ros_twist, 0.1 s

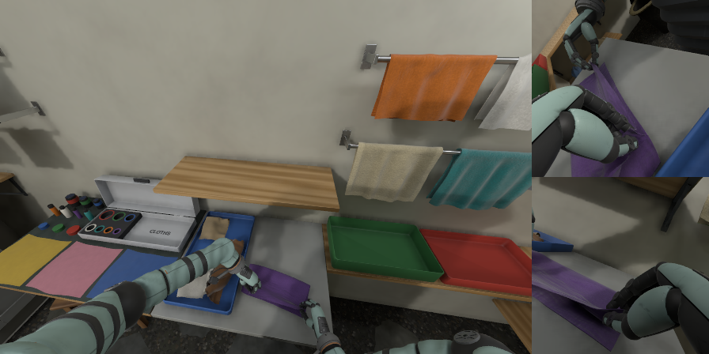R 359 -71 24, 46 48 -75, 87 -8 48, 0, tips 14 34 104, 18 48 105, 4 44 104. L 398 118 18, -1 0 -100, 17 98 0, 1, tips 14 -33 104, 18 -49 106, 3 -46 104. Base. Head 9 36. Camera 85 13 768, 80 12 -59, 15 -99 0

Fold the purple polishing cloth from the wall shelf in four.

right_twist: {linear: {x: -0.005, y: 0.003, z: 0.007}, angular: {x: 0.00, y: 0.00, z: 0.00}}
right_gripper: {position: 0.027}
right_thumb: {thumb_x: 0.001, thumb_y: -0.011, thumb_z: -0.003}
right_index: {index_x: 0.000, index_y: 0.000, index_z: 0.000}
right_middle: {middle_x: -0.004, middle_y: 0.025, middle_z: -0.003}
left_twist: {linear: {x: 0.003, y: 0.010, z: 0.002}, angular: {x: 0.00, y: 0.00, z: 0.00}}
left_gripper: {position: 0.030}
left_thumb: {thumb_x: 0.000, thumb_y: 0.000, thumb_z: 0.000}
left_index: {index_x: 0.000, index_y: -0.012, index_z: -0.006}
left_middle: {middle_x: 0.001, middle_y: -0.011, middle_z: -0.004}
cmd_vel: {linear: {x: 0.000, y: 0.000}, angular: {z: 0.00}}
head: {pan: 0.00, tilt: 0.00}
